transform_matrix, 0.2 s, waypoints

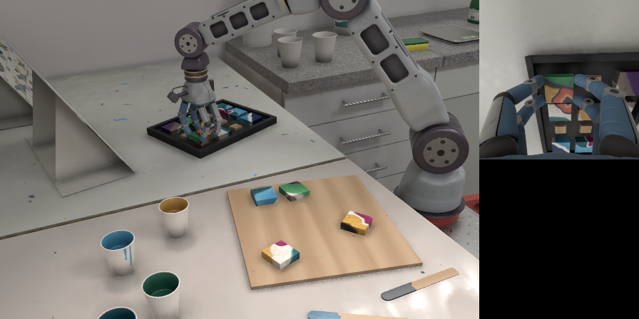R 823 -329 941, 0 0 -100, 41 -91 0, 44, tips 18 -29 147, 18 30 146, -18 30 147, -18 -30 146. Camera 1116 843 1484, -29 -84 -47, -94 34 -5
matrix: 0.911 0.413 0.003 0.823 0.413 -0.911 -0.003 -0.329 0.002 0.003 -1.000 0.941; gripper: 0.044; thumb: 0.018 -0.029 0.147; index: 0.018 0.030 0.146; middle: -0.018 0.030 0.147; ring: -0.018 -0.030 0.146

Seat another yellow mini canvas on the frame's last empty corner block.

matrix: 0.909 0.417 0.003 0.822 0.417 -0.909 -0.003 -0.329 0.002 0.004 -1.000 0.933; gripper: 0.029; thumb: 0.018 -0.025 0.146; index: 0.018 0.025 0.146; middle: -0.018 0.023 0.145; ring: -0.018 -0.024 0.145
